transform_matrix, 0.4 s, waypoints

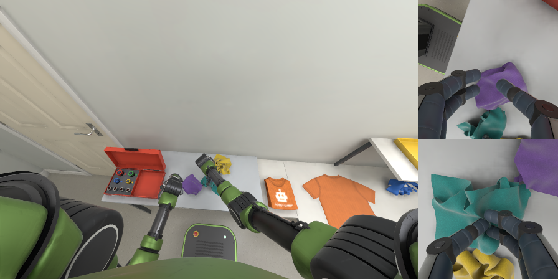R 454 18 60, 1 7 -100, 30 95 7, 0, tips 0 -8 145, 12 3 147, -12 4 146. L 358 218 122, 0 -1 -100, 93 36 -1, 20, tips 0 19 145, 12 -18 146, -12 -18 147. Base. Camera 106 8 1011, 59 5 -81, 8 -100 0
right matrix: -0.955 0.295 0.015 0.454 0.296 0.953 0.066 0.018 0.005 0.067 -0.998 0.060; gripper: 0.000; thumb: 0.000 -0.008 0.145; index: 0.012 0.003 0.147; middle: -0.012 0.004 0.146
left matrix: -0.364 0.931 -0.002 0.358 0.931 0.364 -0.012 0.218 -0.011 -0.006 -1.000 0.122; gripper: 0.020; thumb: 0.000 0.019 0.145; index: 0.012 -0.018 0.146; middle: -0.012 -0.018 0.147
base: 0.000 0.000 0.000

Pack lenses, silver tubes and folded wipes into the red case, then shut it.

right matrix: -0.956 0.291 0.045 0.457 0.295 0.941 0.166 0.030 0.006 0.172 -0.985 0.091; thumb: 0.000 0.014 0.133; index: 0.012 -0.014 0.137; middle: -0.012 -0.012 0.138
left middle: -0.012 -0.018 0.146
